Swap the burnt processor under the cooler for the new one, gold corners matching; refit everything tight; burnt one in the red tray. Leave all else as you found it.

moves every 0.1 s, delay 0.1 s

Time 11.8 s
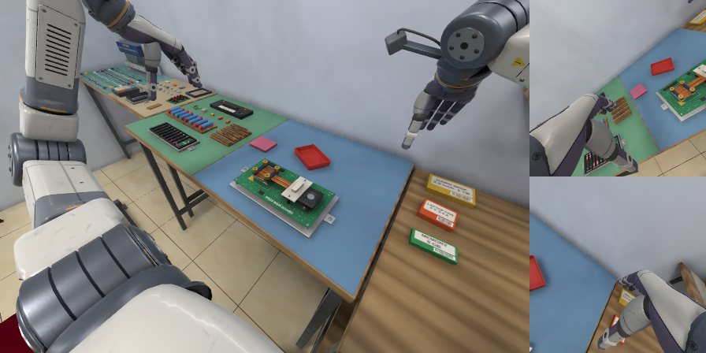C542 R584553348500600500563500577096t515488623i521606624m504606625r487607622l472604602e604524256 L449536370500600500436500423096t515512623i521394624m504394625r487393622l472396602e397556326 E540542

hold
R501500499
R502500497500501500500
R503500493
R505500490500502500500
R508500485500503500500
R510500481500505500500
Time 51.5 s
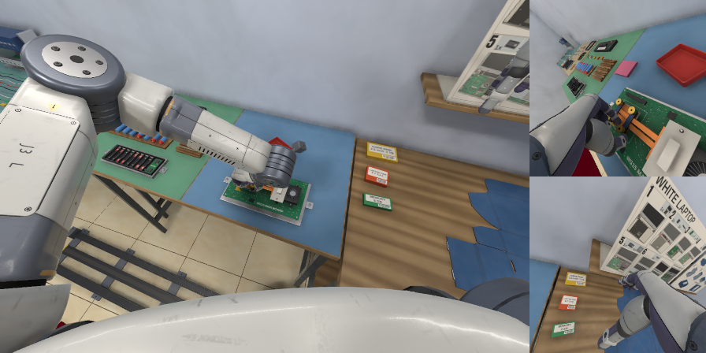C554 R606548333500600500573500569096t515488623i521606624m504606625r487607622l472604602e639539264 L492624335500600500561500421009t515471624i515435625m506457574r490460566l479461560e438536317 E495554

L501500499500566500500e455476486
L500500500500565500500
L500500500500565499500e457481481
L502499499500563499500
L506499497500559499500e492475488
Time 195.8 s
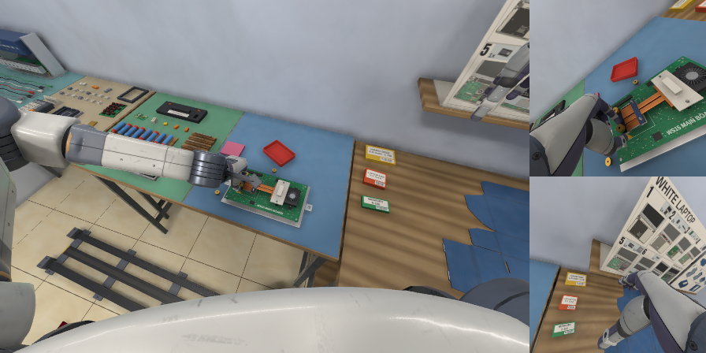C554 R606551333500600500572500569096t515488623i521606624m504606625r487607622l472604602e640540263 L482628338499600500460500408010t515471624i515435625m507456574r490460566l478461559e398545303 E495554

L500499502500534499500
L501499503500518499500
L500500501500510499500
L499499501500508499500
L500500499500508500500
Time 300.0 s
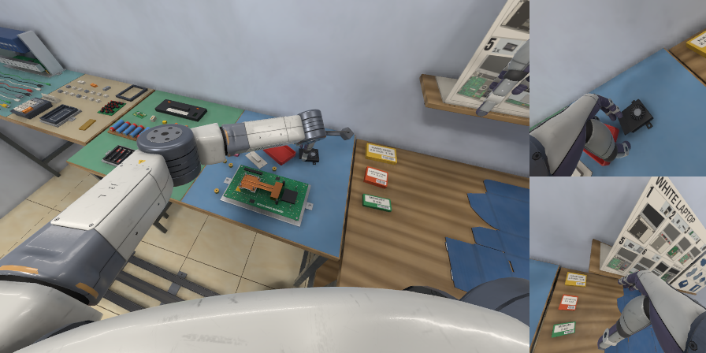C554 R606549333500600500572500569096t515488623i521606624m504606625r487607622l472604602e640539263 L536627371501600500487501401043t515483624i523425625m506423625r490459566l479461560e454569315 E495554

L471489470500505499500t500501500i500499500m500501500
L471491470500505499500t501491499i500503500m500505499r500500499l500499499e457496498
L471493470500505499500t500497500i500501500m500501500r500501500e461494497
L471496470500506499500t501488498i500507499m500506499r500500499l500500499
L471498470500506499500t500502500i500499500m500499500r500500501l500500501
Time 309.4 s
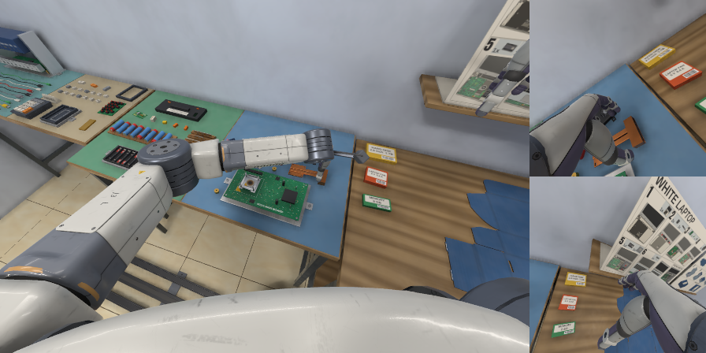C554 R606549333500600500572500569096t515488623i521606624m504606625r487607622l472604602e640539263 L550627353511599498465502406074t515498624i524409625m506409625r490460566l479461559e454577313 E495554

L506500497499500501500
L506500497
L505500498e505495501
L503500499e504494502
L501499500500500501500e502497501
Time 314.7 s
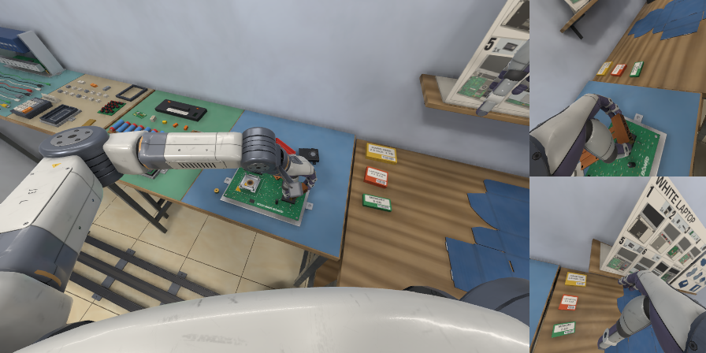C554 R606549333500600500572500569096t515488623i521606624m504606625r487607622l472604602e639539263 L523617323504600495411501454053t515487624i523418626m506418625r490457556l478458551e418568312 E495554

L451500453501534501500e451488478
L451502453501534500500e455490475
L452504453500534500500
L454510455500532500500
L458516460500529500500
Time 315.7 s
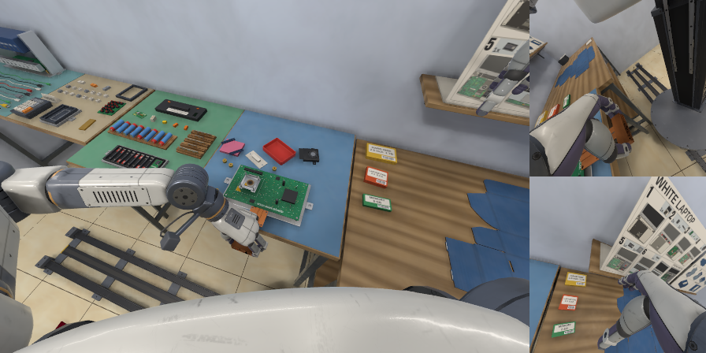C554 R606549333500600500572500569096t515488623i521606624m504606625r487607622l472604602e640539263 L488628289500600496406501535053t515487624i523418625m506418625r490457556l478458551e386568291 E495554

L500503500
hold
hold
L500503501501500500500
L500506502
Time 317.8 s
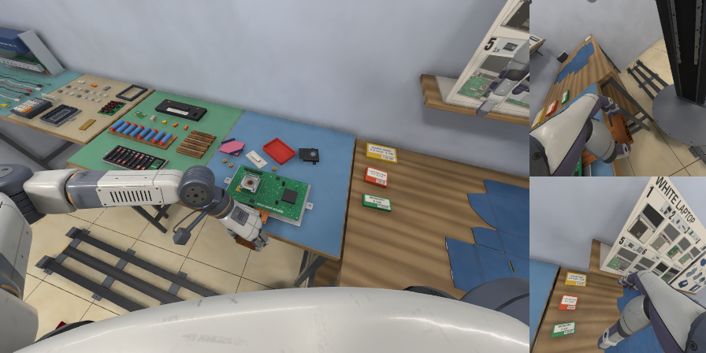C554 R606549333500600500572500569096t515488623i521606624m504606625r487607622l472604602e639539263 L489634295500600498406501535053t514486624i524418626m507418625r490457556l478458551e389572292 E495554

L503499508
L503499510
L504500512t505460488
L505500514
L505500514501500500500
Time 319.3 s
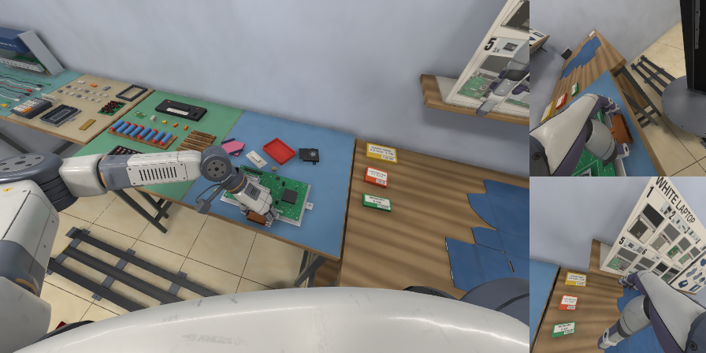C554 R606549333500600500572500569096t515488623i521606624m504606625r487607622l472604602e640539263 L497635312500600501406500535053t515487624i524418626m507418625r490457556l478458551e398573300 E495554

L513499498
L514499495
L514500494e511499507
L514500494e510498507
L514499495
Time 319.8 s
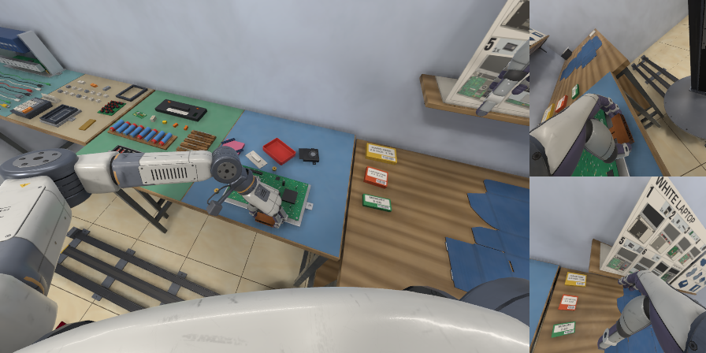C554 R606549333500600500572500569096t515488623i521606624m504606625r487607622l472604602e640539263 L503635311500600501406500535053t515487624i524418626m507418625r490457556l478458551e403573303 E495554

L514499495
L514499495
L514500495
L514500495
L513500495
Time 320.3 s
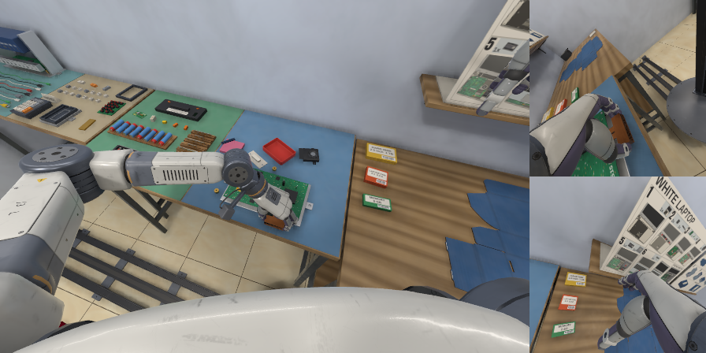C554 R606549333500600500572500569096t515488623i521606624m504606625r487607622l472604602e639539263 L510635309500600501406500535053t515487624i524418626m507418625r490457556l478458551e408573306 E495554

L511499496
L506499497
hold
hold
L500500500
hold
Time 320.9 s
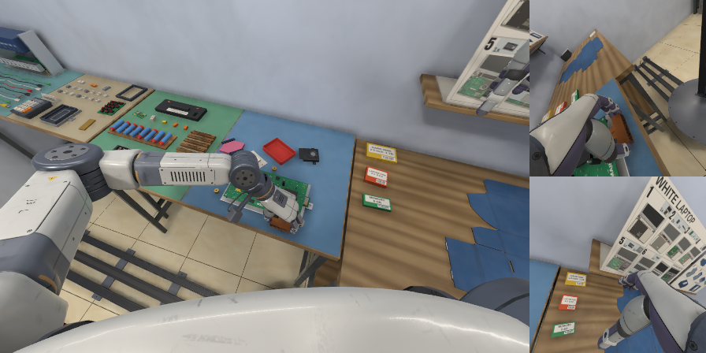C554 R606549333500600500572500569096t515488623i521606624m504606625r487607622l472604602e639539263 L513635307500600501406500535053t515487624i524418626m507418625r490457556l478458551e412574307 E495554

L501500500
L503499499
L505499498
L506499498
L502500497
L496500495
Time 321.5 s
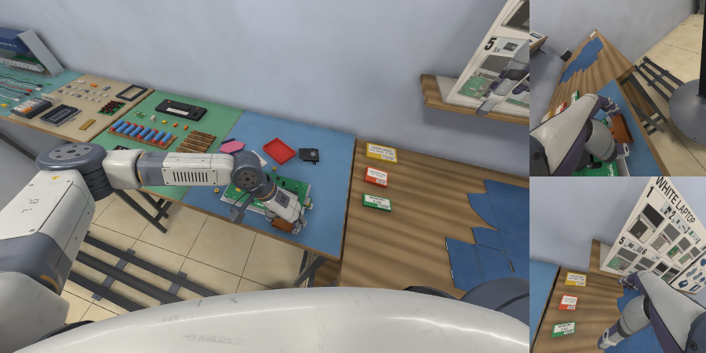C554 R606549333500600500572500569096t515488623i521606624m504606625r487607622l472604602e640539263 L515635307500600501406500535053t515487624i524418626m507418625r490457556l478458551e413574308 E495554

L491499490
L490498484499500500500
L491498478498500500500
L492497477498500501500e492497497
L492497477498500501500e492496497
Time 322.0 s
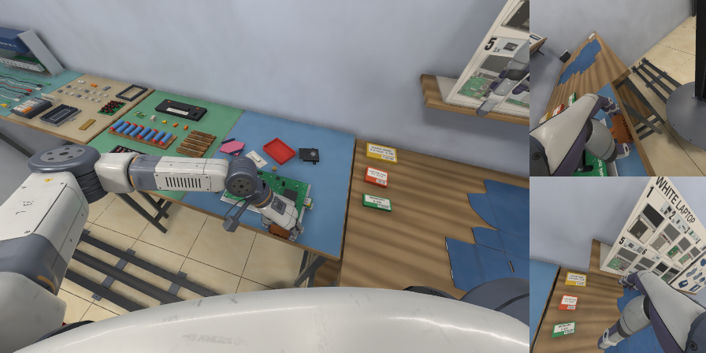C554 R606549333500600500572500569096t515488623i521606624m504606625r487607622l472604602e640539263 L512635301500600500406501535053t515487624i524418626m507418625r490457556l478458551e410575306 E495554

L492498477e492497497
L491499477
L491500476
L492499477
L493500480
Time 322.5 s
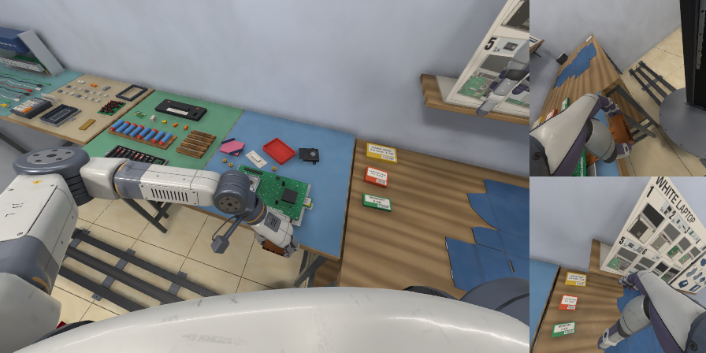C554 R606549333500600500572500569096t515488623i521606624m504606625r487607622l472604602e640539263 L508634289500600498406500535053t515487624i524418626m507418626r490457556l478458551e405574304 E495554

L495496486
L497489492
L499483497
L500481499
L500485499
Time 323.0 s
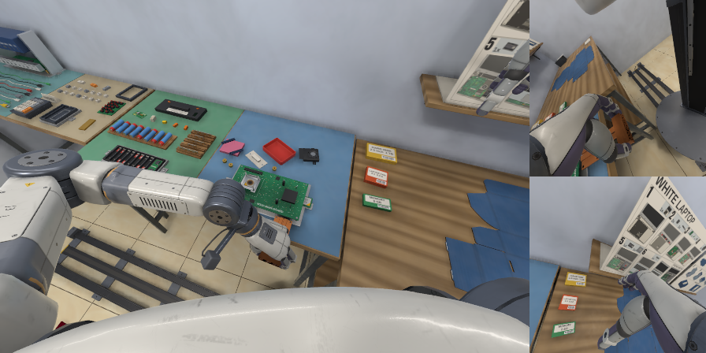C554 R606549333500600500572500569096t515488623i521606624m504606625r487607622l472604602e640539263 L506631283500600498406500535053t515487624i524418625m507418626r490457556l478458551e403573303 E495554

L500491500
L500497500
hold
hold
L500496500
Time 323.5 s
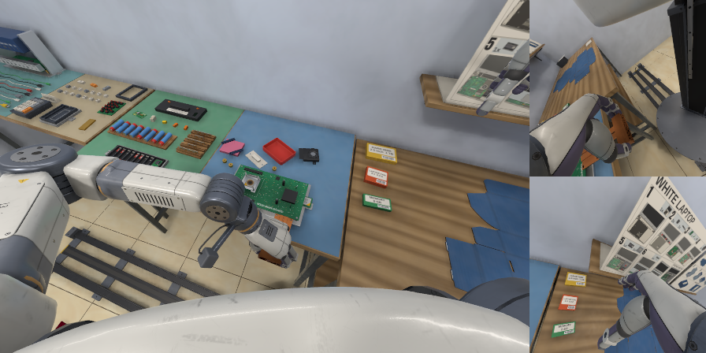C554 R606549333500600500572500569096t515488623i521606624m504606625r487607622l472604602e640539263 L505627283499600498406500535053t515487624i524418625m507418626r490457556l478458551e403571304 E495554

L501491502500499500500
L507484510500493500500
L514479521500487500500
L524480534499478500500
L530484544499472500500e520492512
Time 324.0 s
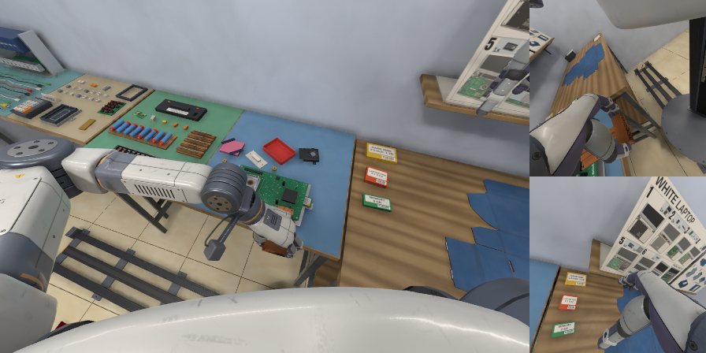C554 R606549333500600500572500569096t515488623i521606624m504606625r487607622l472604602e640539264 L509620288500600497403500524053t515487624i524418626m507418626r490457556l478458551e404568305 E495554

L534491550499468500500
L535494552499466500500
L536498552499465499500
L536498552499465499500
L536501552499466499500
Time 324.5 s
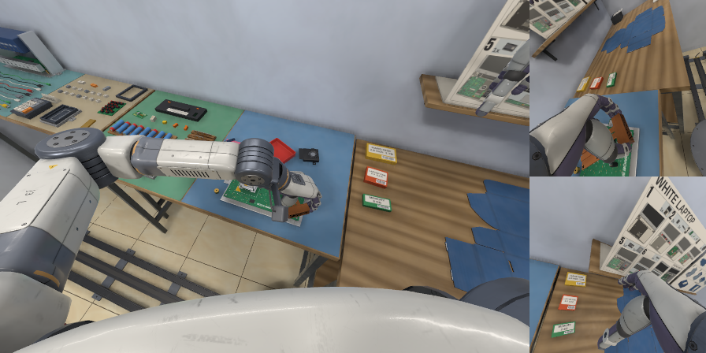C554 R606549333500600500573500569096t515488623i521606624m504606625r487607622l472604602e640539263 L526617313502600495405500469053t515487624i524418625m507418626r490457556l478458551e417568311 E495554

L536502553500466499500e544506509
L535508552500466499500e548507507
L535514550500466499500
L533521548500468499500
L531524546500470499500
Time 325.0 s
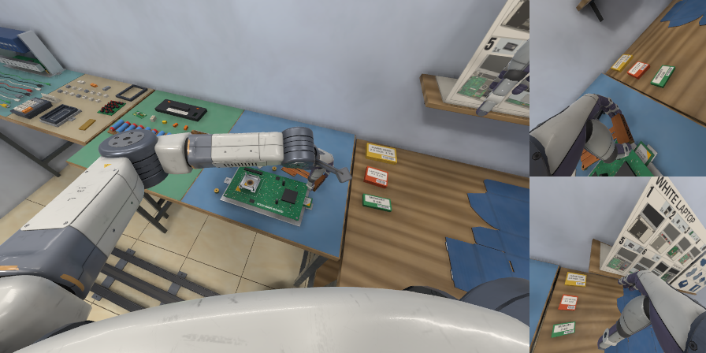C554 R606549333500600500572500569096t515488623i521606624m504606625r487607622l472604602e639539263 L543620338507600494437500422053t515487624i524418625m507418626r490457556l478458551e438572315 E495554

L525525537500475499500
L519524527501481500500
L510522515501489500500
L504519506e510506496
L500514501
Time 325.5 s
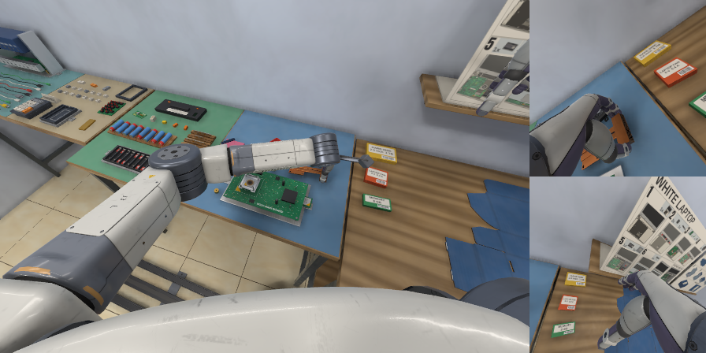C554 R605549333500600500573500569096t515488623i521606624m504606625r487607622l472604602e639539263 L553632352509600496466500406053t515487624i524418625m507418626r490457556l478458551e458579312 E495554

L500509499t502469493i499517498m499516496
L500505499t501489499i500506500m500506499
L500502500t500501500i500499500m500499500
Lt500503500i500497500m500497500
Lt500504500i500495500m500495500
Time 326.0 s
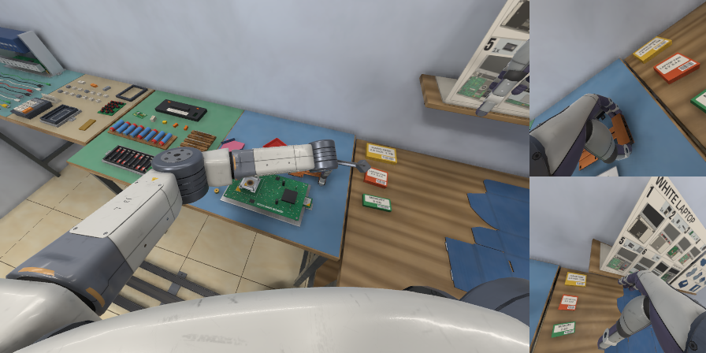C554 R606549333500600500572500569096t515488623i521606624m504606625r487607622l472604602e639539263 L553635352509600497466500406057t515489625i524417626m507417626r490457556l478458551e459581311 E495554

Lt500512499i500488500m500488500r500502504l501502503
Lt500509500i500493500m500493500r500501503l500501503
Lt500504500i500499500m500499500r500502506l500501504
Lt500499500r500501504
Lt500498500r500500504
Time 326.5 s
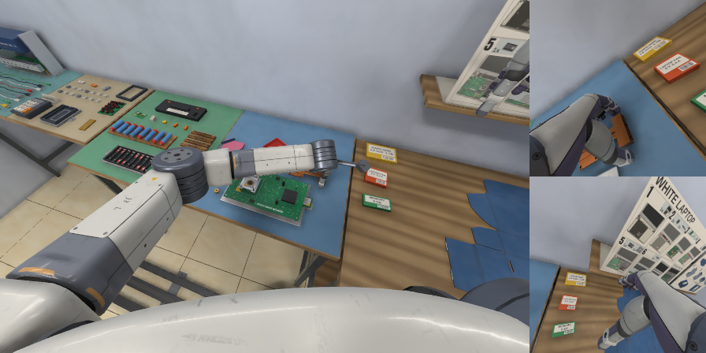C554 R606549333500600500572500569096t515488623i521606624m504606625r487607622l472604602e640539263 L553635352509600497466500406075t515499624i524409626m507409626r490459561l478459555e459581311 E495554

Lr500500502l501502503
Lt500499500r500500502
Lr500500502l501501503
Lr500500502
L500498500r500501501
L500494500
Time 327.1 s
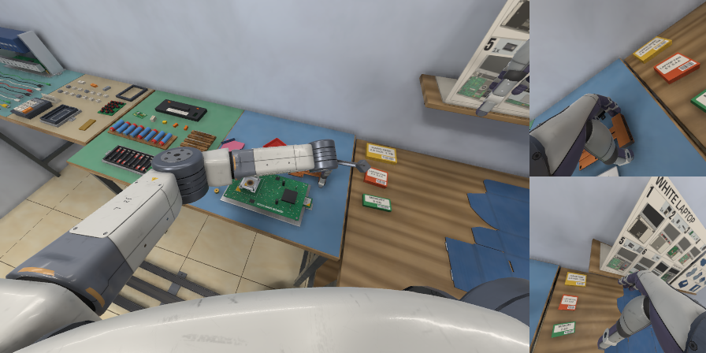C554 R606549333500600500572500569096t515488623i521606624m504606625r487607622l472604602e640539263 L553635352509600497466500406072t515497624i524409626m507410626r490459566l479461559e459581311 E495554

L497488500
L493482499
L482479497500500501500
L467481494500500502500e467490507
L453486492501500502500e453492505
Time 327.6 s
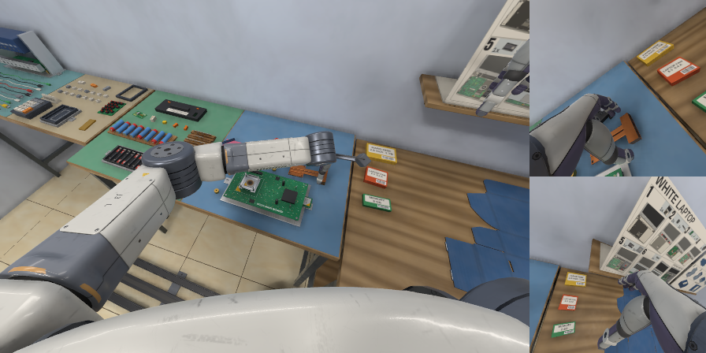C554 R606549333500600500572500569096t515488623i521606624m504606625r487607622l472604602e639539263 L548628352508600497466500406072t515497624i524409626m507410626r490460566l479461559e455578313 E495554

L443489491501500502500e445493502
L439491490500500503500e442492498
L438493490500500503500
L439494490500500503500
L438494490501500503500
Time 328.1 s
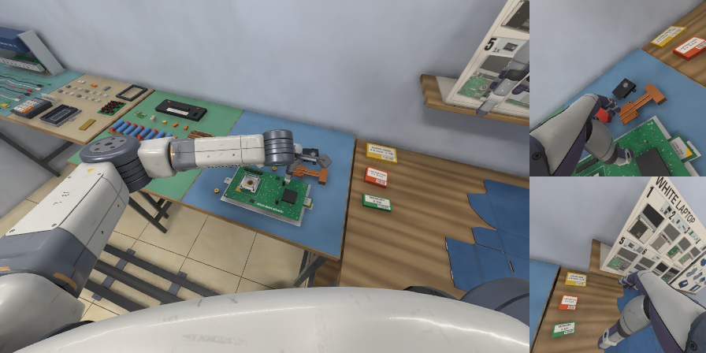C554 R606549333500600500572500569096t515488623i521606624m504606625r487607622l472604602e640539263 L521623347505600499466501406072t515497624i524409626m507410626r490460566l479461559e429574313 E495554

L439495490e444490482
L441496490500500503500
L450498491
L465499494500500502500
L481500497
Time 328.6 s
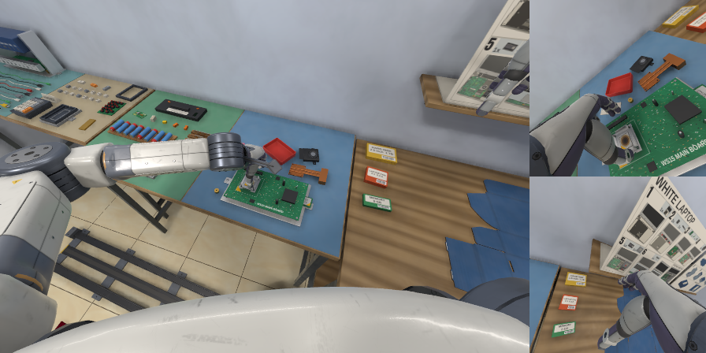C554 R606549333500600500572500569096t515488623i521606624m504606625r487607622l472604602e640539264 L493621342501600500466500406072t515497624i524410626m507410626r490460566l479461559e403571304 E495554

L492501499
hold
hold
hold
L500502500
L500505501
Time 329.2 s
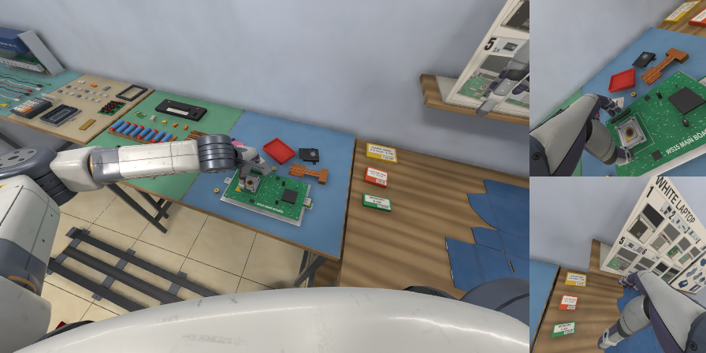C554 R606549333500600500572500569096t515488623i521606624m504606625r487607622l472604602e640539263 L489621342500600500466500406072t515497624i524409626m507410626r490460566l479461559e399570301 E495554

L500510501
L500514500
L500516499
L500515500
L500512500500500501500
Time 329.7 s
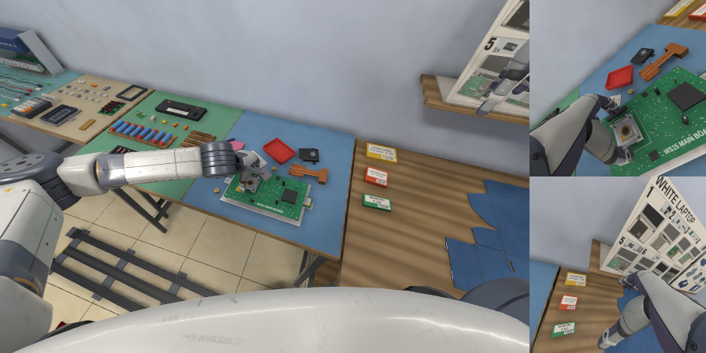C554 R606549333500600500572500569096t515488623i521606624m504606625r487607622l472604602e640539263 L489627342500600500466500406072t515497624i524409626m507410626r490460566l479461559e399573300 E495554

L500507501
L500503500
hold
hold
Lt500495500i500503499m500505499
hold
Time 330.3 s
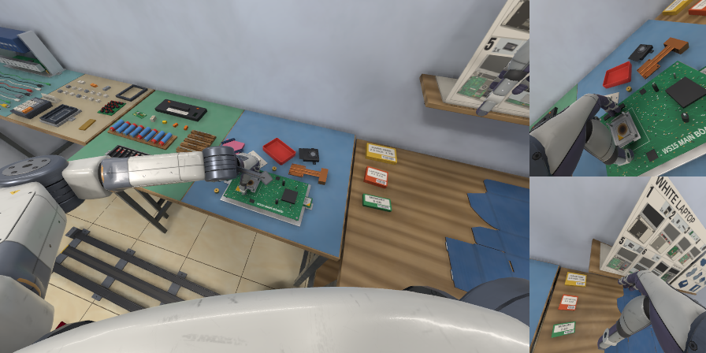C554 R606549333500600500572500569096t515488623i521606624m504606625r487607622l472604602e639539263 L489629342499600500466500406072t515497624i524409626m507410626r490460566l479461559e399575300 E495554

Lt500495500i500504500m500505500
Lt500495500i500506500m500505500
Lt500495500i500506500m500505500
Lt500495500i500505500m500505500
Lt500501500i500505500m499500500
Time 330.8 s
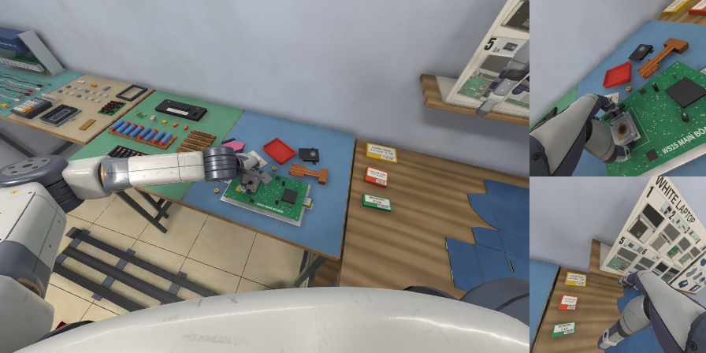C554 R606549333500600500572500569096t515488623i521606624m504606625r487607622l472604602e639539263 L489629342499600500466500406057t515489624i524417625m507418625r490460566l479461559e399575300 E495554

Lt500499500i500501500m499500500
Lt500493500i500502500m500503500r500500499l500500499
Lt501486499i499504500m500506499r500500497l500500498
Lt501484499i499506500m500507499l501500497
L501497500r500500497e500495502
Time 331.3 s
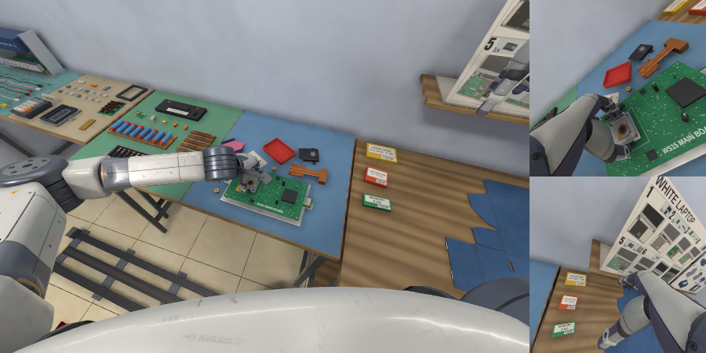C554 R606549333500600500572500569096t515488623i521606624m504606625r487607622l472604602e639539263 L489629342499600500466500406054t515488624i524419625m506419625r490460565l479461558e399575300 E495554

L501493500t501485498i500509499m500508498r500500497l501499497
L501486500r500500497
L500482500r500500497l500500498
L500483500i499508499m500508499r500500497l500500498
L500488500
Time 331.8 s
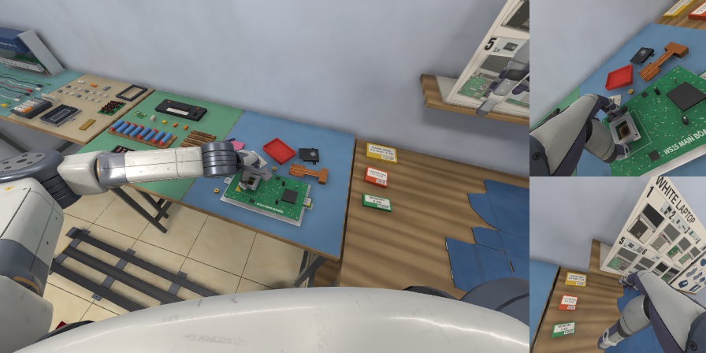C554 R606549333500600500572500569096t515488623i521606624m504606625r487607622l472604602e640539263 L490625342499600500466500406053t515488624i524420625m506420625r491460560l479461554e399572301 E495554

L500494500
Li499507499r499499499l500499499
hold
hold
L492498503r500499499l500499499
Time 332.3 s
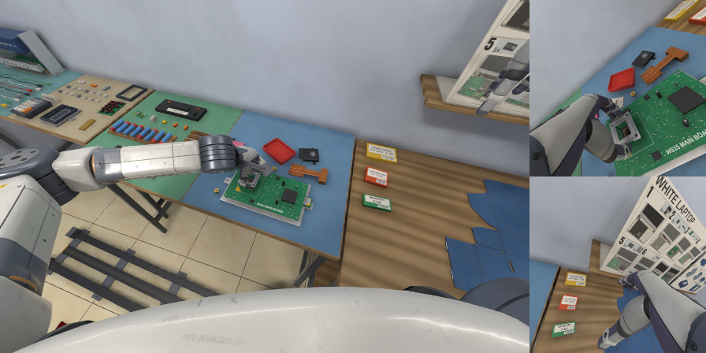C554 R606549333500600500572500569096t515488623i521606624m504606625r487607622l472604602e639539263 L490622342499600500466500406053t515488624i524420625m506420625r490460558l479460552e399571301 E495554

L483497507
L466498512500500499500
L454503516r500499499e467492475
L445511520e465492471
L444519520e470496471
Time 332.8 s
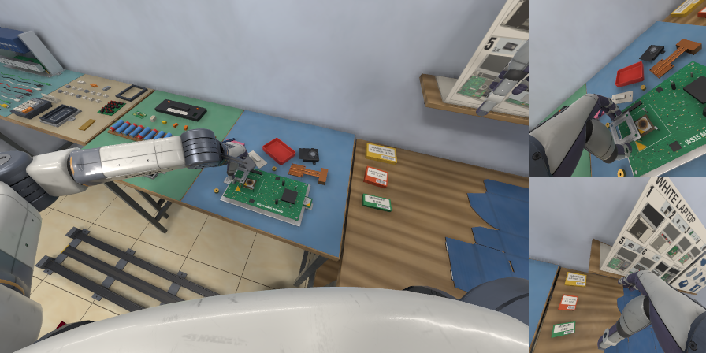C554 R606549333500600500572500569096t515488623i521606624m504606625r487607622l472604602e639539263 L478621346500600500466500406053t515488624i524420625m506420625r490458557l478459551e390569295 E495554

L451524518e477500475
L460526514
L475524509
L488520504
L497515501
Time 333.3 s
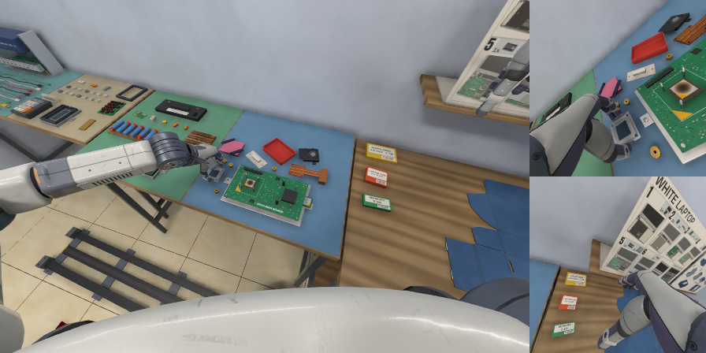C554 R606549333500600500572500569096t515488623i521606624m504606625r487607622l472604602e640539263 L456632354500600500466500406053t515488624i524420625m506420625r490458556l478459551e380569284 E495554

L499509501
L501505500
hold
hold
hold
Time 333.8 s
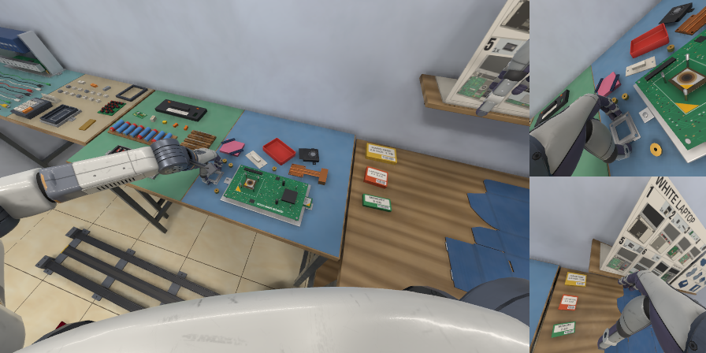C554 R606549333500600500572500569096t515488623i521606624m504606625r487607622l472604602e640539263 L456637354500600500466500406053t515488624i524420625m506420625r490458556l478459551e380571284 E495554

Lt500488499i500505500m500506499r500499500
Lt500496500i500502500m500502500
Lt500501500i500499500m500499500r500501500
Lt500503500i500497500m500497500r500501500
Lt500504500i500495500m500495500
Lt500507500i500492500m500490500r500500503l500500503
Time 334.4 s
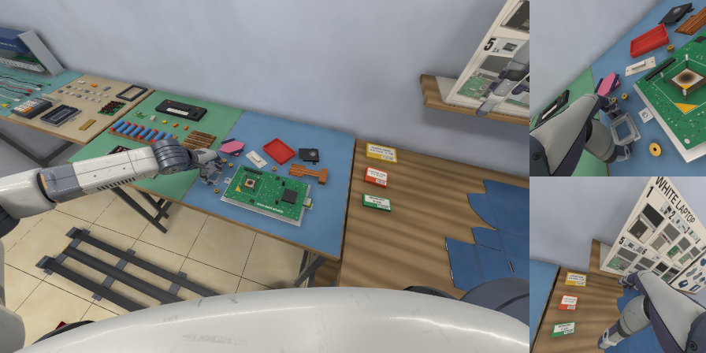C554 R606549333500600500572500569096t515488623i521606624m504606625r487607622l472604602e640539263 L456637354500600500466500406057t515490624i524418625m506419625r490458556l478459551e380571284 E495554

Li500494500m500490500r500501504l500501503
Lt500503500i500497500m500492500r500501507l500502506
L499500500m500495500
L499497500t500499500r500500504l500500503
L500494500m500499500l501500502
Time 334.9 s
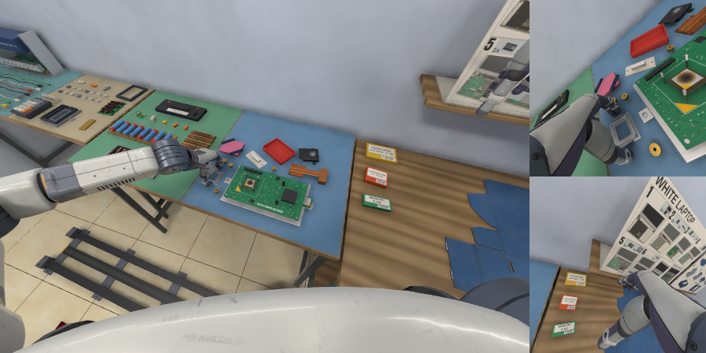C554 R606549333500600500572500569096t515488623i521606624m504606625r487607622l472604602e640539263 L456637354500600500466500406072t515497624i524411625m506408625r490460563l478461557e380571284 E495554

L501488501m500502500r500500502
L500485500m500504500
L500486500l500500501
L500490500
hold
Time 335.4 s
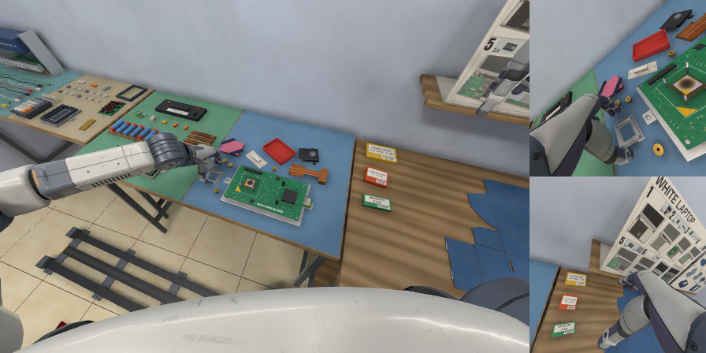C554 R606549333500600500572500569096t515488623i521606624m504606625r487607622l472604602e639539263 L455632354500600500466500406070t515496624i524411625m506410625r490460566l479461559e380569283 E495554

hold
L500500500
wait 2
Li500499500m500501500
Lt500504500i498495500m499512498
Lt500510500i495489500m499531483
Lt500514499i493487499m500542461
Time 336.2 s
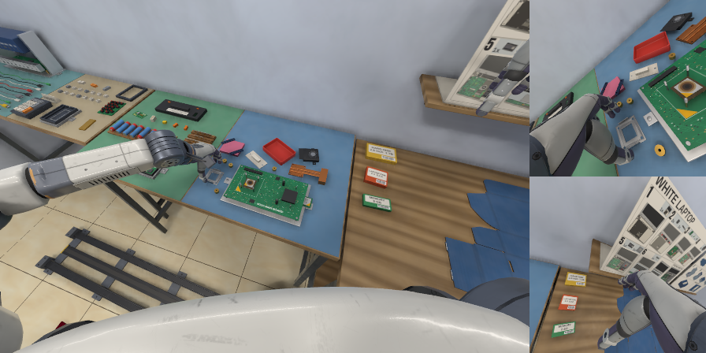C554 R606549333500600500572500569096t515488623i521606624m504606625r487607622l472604602e639539263 L456630354500600500466500406070t515498625i523407626m505419623r490460566l479461560e379568284 E495554

Lt500512498i494490498m501529457
Lm501512471
hold
Lm500501495
hold
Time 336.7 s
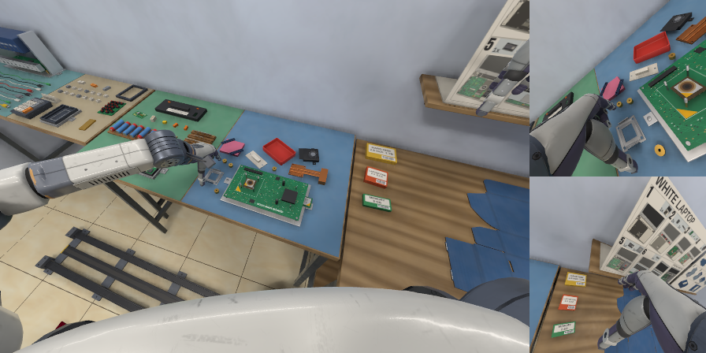C554 R606549333500600500572500569096t515488623i521606624m504606625r487607622l472604602e640539263 L456630354500600500466500406071t515512623i516397625m506456576r490460566l479461560e379568284 E495554

Lm500500499
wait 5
L502500499t500494502i499503501
L506499498t500484501i499512501
L512499496t500484499i500512501
L516498494t500488496i500510496
L519498493t500491491i500509489
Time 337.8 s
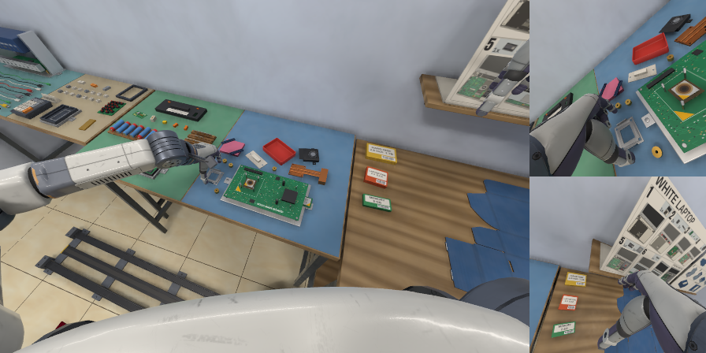C554 R606549333500600500572500569096t515488623i521606624m504606625r487607622l472604602e640539263 L457630354500600500466500406055t515501625i515406626m506456574r490460566l479461560e380569284 E495554

L519498493t501489485i501511483
L520498493t500495491i501508487e509501510
L520498493t500496492i500503493e510500511
L520497493t500498498i500500501
L520498492t500495498i500502501m500500498r500500498l500500498
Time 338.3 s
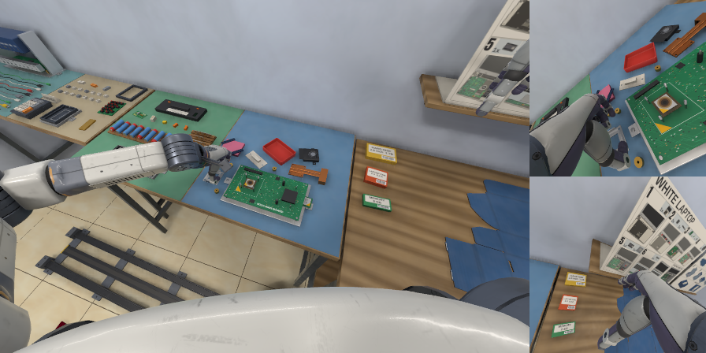C554 R606549333500600500572500569096t515488623i521606624m504606625r487607622l472604602e640539263 L467629350500600500466500406031t516486610i516423608m506456574r490460566l479461560e385570289 E495554

L520498492t499500500i500501499m500500499r499500500l500501500
L520498492t500498500i501504497m500500498r500500499l500500499
L520498493t500495499i501506497m500500497r500500497l501500497
L520498493t501501499i500498500m500500501r500500501l500500501
L520498493l500500502
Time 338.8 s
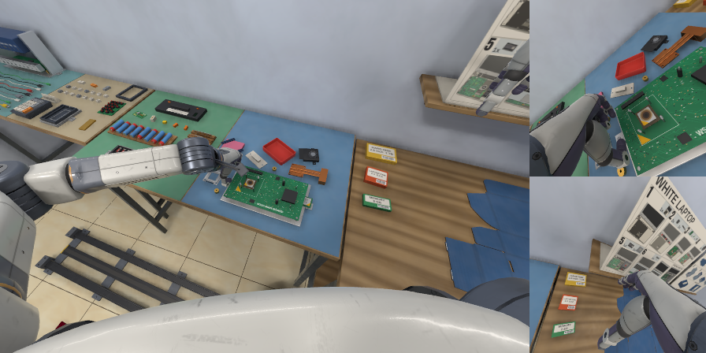C554 R606549333500600500572500569096t515488623i521606624m504606625r487607622l472604602e640539263 L477628346500600500466500406024t516481608i517427607m506456572r490460564l479461558e390572294 E495554

L520497493l500500502
L520497493t500501500
L518498493
L514499495e511500508
L509500497e507498506
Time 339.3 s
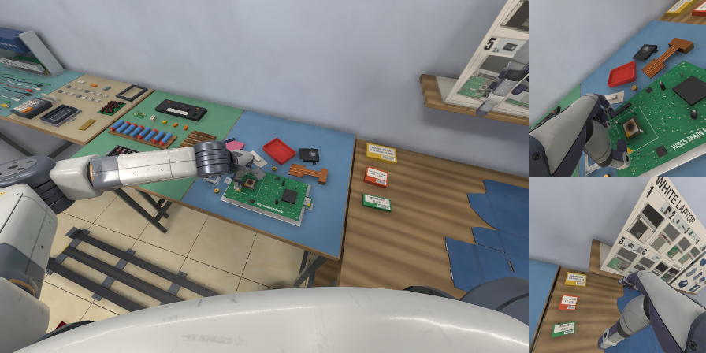C554 R606549333500600500572500569096t515488623i521606624m504606625r487607622l472604602e639539263 L487627343500600500466500406029t516483607i516423608m506456574r490460566l479461560e397574298 E495554

L505500498
hold
L500499500
hold
hold
